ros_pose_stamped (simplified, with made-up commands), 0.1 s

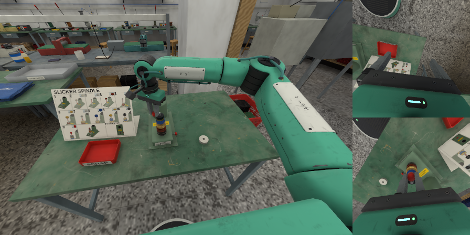R 578 24 237, 0 -1 -100, 57 82 0, 20. L 388 530 417, 0 0 -100, 0 100 0, 110. Base. Head -9 43. Camera 136 -10 609, 72 -11 -68, -15 -99 0
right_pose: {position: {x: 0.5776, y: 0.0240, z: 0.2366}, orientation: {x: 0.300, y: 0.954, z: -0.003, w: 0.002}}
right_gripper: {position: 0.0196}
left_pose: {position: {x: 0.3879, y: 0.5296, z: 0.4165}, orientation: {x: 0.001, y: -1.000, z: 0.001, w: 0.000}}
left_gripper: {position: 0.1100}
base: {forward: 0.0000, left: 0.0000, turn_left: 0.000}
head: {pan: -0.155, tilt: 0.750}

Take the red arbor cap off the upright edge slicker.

right_pose: {position: {x: 0.5629, y: 0.0392, z: 0.2086}, orientation: {x: 0.370, y: 0.929, z: 0.000, w: 0.001}}
right_gripper: {position: 0.0000}
left_pose: {position: {x: 0.3880, y: 0.5293, z: 0.4166}, orientation: {x: 0.001, y: -1.000, z: 0.000, w: 0.000}}
base: {forward: 0.0000, left: 0.0001, turn_left: 0.000}
